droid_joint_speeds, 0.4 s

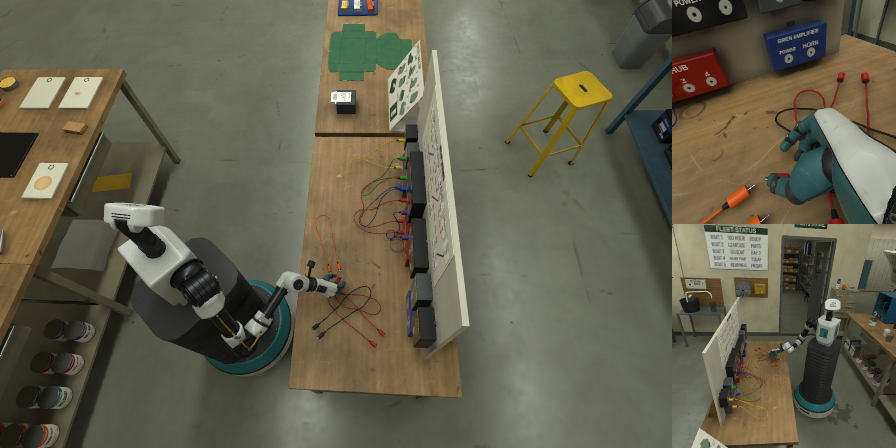R joints -11 24 115 -21 -65 117, 441 -410 50, 71 8 -70, 10 -100 -2, 19, tips 15 23 124, 15 71 125, 6 44 74, -10 40 66, -21 39 59. Torso joints 324. Base. Camera 101 -813 1562, 31 35 -88, 68 -73 -5

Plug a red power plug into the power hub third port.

[-0.01, 0.07, 0.02, 0.11, 0.02, -0.20, 0.80, 0.000, 0.000, 0.000, 0.000, 0.000, 0.000, 0.000, 0.000, 0.000, 0.000, 0.000, 0.000, 0.000, 0.000, 0.000, 0.000, 0.000, 0.000, 0.000]
